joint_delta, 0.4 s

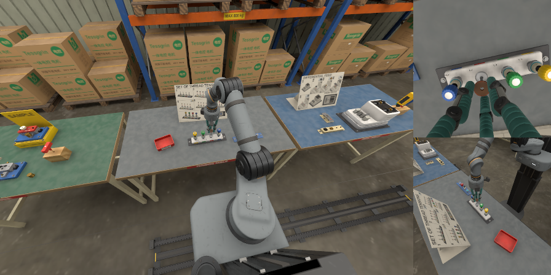R joints 20 -27 57 80 -13 49 -36, 650 2 113, 1 0 -100, -50 87 0, 27. Torso joints 873. Camera 13 155 879, 60 -11 -80, -18 -98 0

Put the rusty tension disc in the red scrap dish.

R472500479476565548513495
